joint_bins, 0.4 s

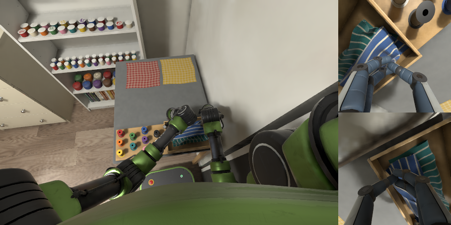R joints 5 -19 115 -16 -57 -159, 401 -283 69, 0 -5 -100, -92 39 -2, 0, tips 0 -3 142, 12 5 145, -12 7 143. L joints -53 11 84 -40 -93 -94, 414 -99 73, 0 0 -100, 80 60 0, 0, tips 0 -6 139, 12 -15 145, -12 -5 143. Torso joints 703. Base. Camera 93 -13 907, 43 -8 -90, -18 -98 0

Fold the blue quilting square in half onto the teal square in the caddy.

129 124 123 129 137 129 0 128 128 128 128 128 128 128 128 128 125 127 120 128 130 140 0 128 128 128 128 128 128 128 128 128 128 128 128 128
